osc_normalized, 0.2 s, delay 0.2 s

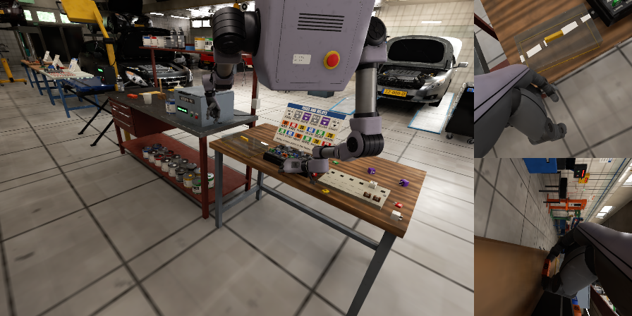R 303 -129 10, 81 7 -58, 3 99 15, 13, tips 14 28 124, 22 68 126, 5 43 74, -11 40 66, -27 38 59. L 598 259 217, -46 34 -82, -51 65 56, 24, tips 15 -20 124, 23 -73 125, 5 -44 74, -11 -40 66, -27 -38 59. Base. Camera -719 311 631, 88 -15 -46, -15 -99 4

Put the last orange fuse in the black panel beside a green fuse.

[0.018, -0.002, 0.124, 0.028, 0.034, 0.003, 1.00, -0.001, -0.056, 0.019, 0.010, 0.059, 0.018, 0.000, 0.000, -0.017, 0.000, 0.000, -0.017, 0.000, 0.000, 0.000, 0.000, 0.000, 0.000, 0.000, 0.000, 0.000, 0.51, 0.000, 0.000, 0.000, 0.000, 0.000, 0.000, 0.000, 0.000, 0.000, 0.000, 0.000, 0.000, 0.000, 0.000, 0.000, 0.000, 0.000, 0.000]
